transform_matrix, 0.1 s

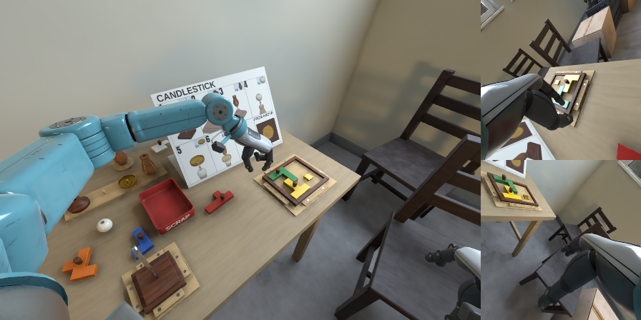R 439 -201 121, 0 0 -100, 100 5 0, 96, tips 15 -12 123, 21 106 124, 4 106 125. L 583 213 87, 1 -2 -100, -57 82 -2, 13, tips 16 -27 124, 15 -67 126, 7 -43 72. Base. Head 30 42. Camera 180 41 515, 64 37 -67, 50 -87 0
right matrix: -0.054 0.999 0.000 0.439 0.999 0.054 -0.001 -0.201 -0.001 -0.001 -1.000 0.121; gripper: 0.096; thumb: 0.015 -0.012 0.123; index: 0.021 0.106 0.124; middle: 0.004 0.106 0.125
left matrix: -0.823 -0.568 0.015 0.583 -0.568 0.823 -0.016 0.213 -0.003 -0.022 -1.000 0.087; gripper: 0.013; thumb: 0.016 -0.027 0.124; index: 0.015 -0.067 0.126; middle: 0.007 -0.043 0.072
base: 0.000 0.000 0.000
head: 0.520 0.739

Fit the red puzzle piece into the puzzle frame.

right matrix: -0.053 0.999 -0.001 0.439 0.999 0.053 -0.002 -0.201 -0.002 -0.001 -1.000 0.121
left matrix: -0.945 -0.326 0.004 0.532 -0.326 0.945 -0.007 0.241 -0.001 -0.008 -1.000 0.087; gripper: 0.014; thumb: 0.016 -0.026 0.124; middle: 0.007 -0.043 0.073
